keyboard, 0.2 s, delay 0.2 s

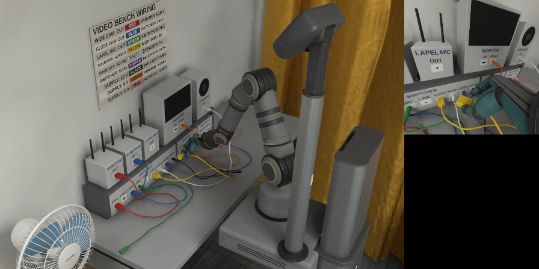R -70 1038 1553, -60 78 -14, -21 2 98, 6, tips 13 27 104, 15 53 106, 5 38 52. Base. Camera 1174, 0 52 85, 100 0 0

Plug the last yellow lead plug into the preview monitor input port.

> d4 r7 w19 e8 l1 x6
